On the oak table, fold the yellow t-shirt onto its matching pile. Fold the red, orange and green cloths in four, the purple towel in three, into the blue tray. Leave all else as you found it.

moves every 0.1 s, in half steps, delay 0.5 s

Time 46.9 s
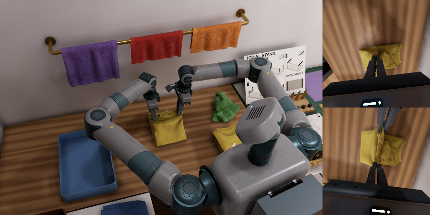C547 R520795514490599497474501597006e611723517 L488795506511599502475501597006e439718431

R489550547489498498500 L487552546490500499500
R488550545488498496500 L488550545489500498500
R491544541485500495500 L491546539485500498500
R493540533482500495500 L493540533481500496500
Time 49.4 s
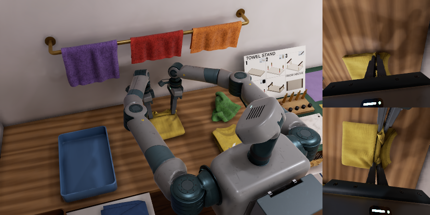C547 R514818536495597477474521594005e592739511 L482817528515597482476521595006e471736455

R502496496 L502498492
R502496492 L502496489
R504496491500500500500 L504496491
R503496493
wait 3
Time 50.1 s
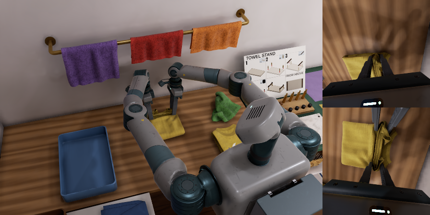C547 R514818537495597477474521594029e591739511 L482817528515597482476521595030e471736455

R493496523514500503500 L495498522514498503500
R488496548526502507500 L488496548526498507500e494490494
R481496571537502510500 L480494569537498510500e489488498
R480494577541502512500 L479492575541498512500
R486486556542502511500 L483486556542498511500
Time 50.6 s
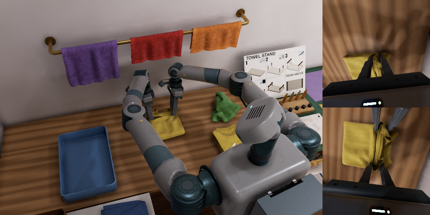C547 R514817536495597477474521594029e592739511 L482817527515597482476521595030e469736455

R494478528542502511500 L492478529542498511500
R500470504542502511500 L500470504544498510500
R502462492541502512500 L505464490541498509500
R506456472530502510500 L511456472532498506500
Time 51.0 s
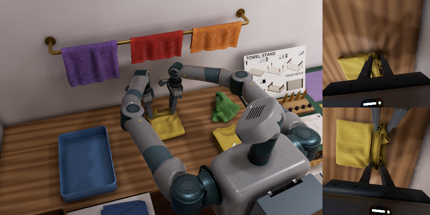C547 R512817542493599487474510596029e593738511 L481817533512599493475510596030e468735454

R511448458e537460510 L515446457
R515442445 L518440446
R518438442 L518438442e463456464
R517446437500494500500 L512444445498496497500e473458472
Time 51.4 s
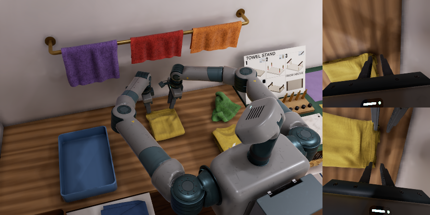C547 R511815549487599511475486596029e599734514 L478815541505599515474486596030e457731448

R517454437499488498500 L508454452495490496500e483466480
R520472438497478495500 L500472467491478494500
R521482439495468492500 L493484481489470490500
R521492439495462489500 L488492489488464489500
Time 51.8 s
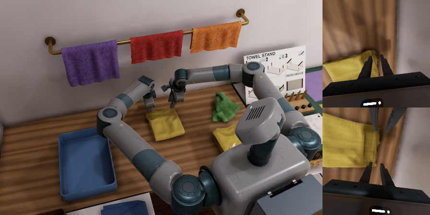C547 R511809545483596524477473593029e607727516 L480809536502596529474473593030e446725439

R522496437495460489500 L486496492487462487500
R520498438495458489500 L486498492487460487500
R522498437495458489500 L484498494487460487500
R520498438495458489500e503494501 L484498494488460489500
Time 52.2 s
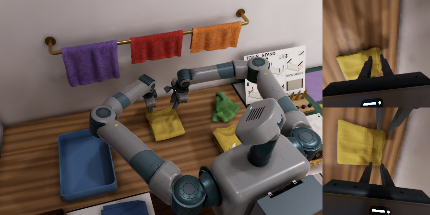C547 R514800534482596523472473592029e611723517 L481800528502596528469474591030e442718434

R519498441496460490500e500490500 L486498492488460489500
R516498454496470493500 L490498495490470492500
hold
hold
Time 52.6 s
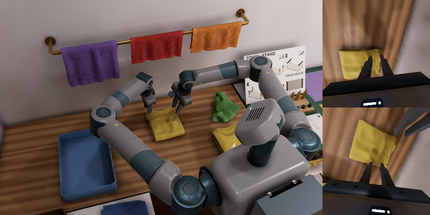C547 R517799525484597517451477584029e613721517 L479799527504597522449483584030e442719435

hold
hold
hold
R501498497
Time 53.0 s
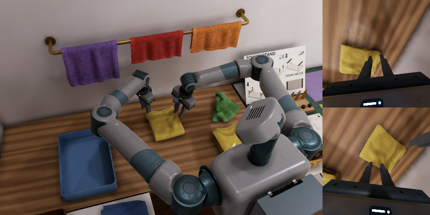C547 R520799516486598512433481572029e614720517 L477799526506598517431492572030e443719435

hold
hold
L500498500
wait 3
R487502487501486494514 L504502500499486498514
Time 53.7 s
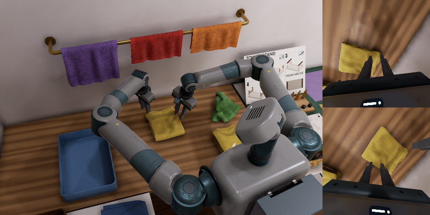C547 R521799514486598511431483570029e614719517 L476799526506599516429493570030e443719436

R472504475502472492500 L506506501497474495500
R460506466502462489500 L507510503496462493500
R455506462503458486500 L505512504495458492500
R454508461503458486500 L508510505495456492500
R454508461503456486500 L508510505495456492500
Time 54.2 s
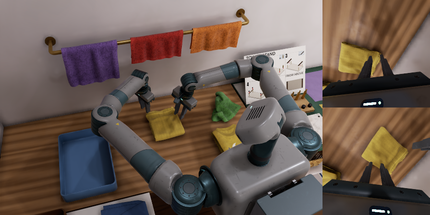C547 R521799514486598511431483570029e614719517 L476799526506599516429493570030e443719436

R455506462503456486500 L508510505494458494500
R454506461503456486500 L508512505494458494500e519510519
R454506461503456486500 L508512505494456494500e518510517
R455508462503458486500 L507512503495456492500e514510515
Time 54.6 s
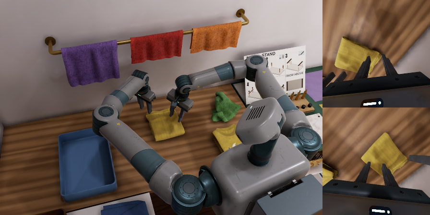C547 R515800510490599509419486557043e606719516 L477801527507599515418497557044e444720437

R455508462503456486500 L507512503495456492500e513512513
R455508462504456488500 L508512505495456492500e514512515
R456510464503456486500 L509514506493456493500
R457516470501458487500 L509516506491458494500
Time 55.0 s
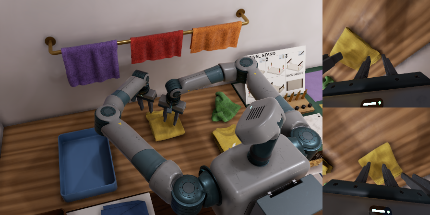C547 R508802504496599509407493535043e593719513 L478803528508599513407502536044e446721439

R461528480499458487500 L510524508490458495500
R466544491499460487500 L511534510487460494500
R472562497499464487500 L513548509487464494500
R478570499498470489500 L510558508488470496500
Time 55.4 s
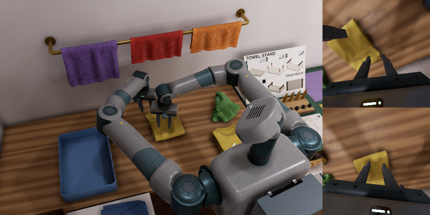C547 R500803499501599510401500512043e582719508 L478805529509599512401508512044e447722440

R488554500498480494500 L508546505492480498500
R494530499
hold
R502502499 L503500498
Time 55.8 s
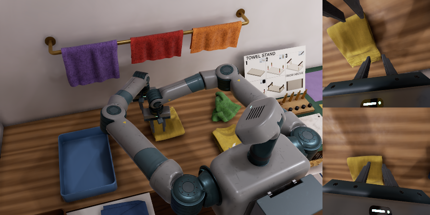C547 R493807495506599511401508488043e571722502 L479809530510599509401511489044e451725443

hold
hold
hold
hold
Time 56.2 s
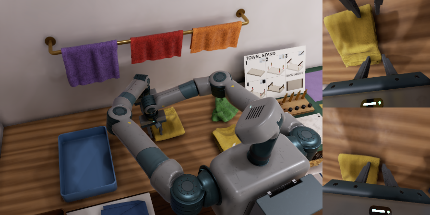C547 R490817495510599511404512475043e566728498 L480817531512599504404512475044e456731447

R504498500
hold
hold
R503498501
hold
